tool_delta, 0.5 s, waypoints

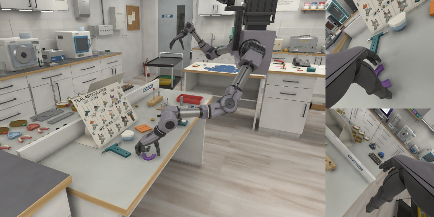R 133 231 2087, 0 100 0, -99 0 16, 96, tips 15 -12 123, 26 105 124, 5 106 125, -16 106 122, -40 102 103. L -72 632 963, 0 100 1, 99 0 -12, 86, tips 15 4 125, 25 -98 125, 5 -97 125, -11 -40 66, -27 -38 59. Base. Camera 650, 0 37 93, 100 0 0

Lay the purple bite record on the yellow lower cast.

R500500500 L500500505500500499493t500496499i499507500m500506500r500500500l500500500 B500500500
